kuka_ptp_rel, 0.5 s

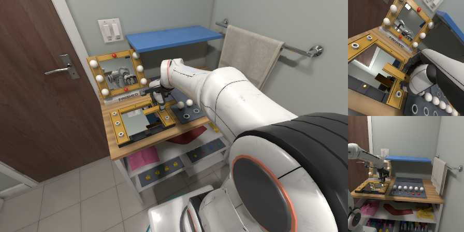R joints 3 -12 121 -2 36 -24, 567 12 100, 4 -3 -100, 99 11 4, 28, tips 21 42 176, 34 91 178, 9 91 177, -14 60 80, -31 60 72. Torso joints 335. Base. Head -20 45. Camera 17 129 584, 67 -24 -71, -34 -94 0

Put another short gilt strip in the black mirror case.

PTP_REL {A1 -12.13, A2 -10.81, A3 11.12, A4 -11.73, A5 -1.80, A6 19.89}
GRIP(13.9)
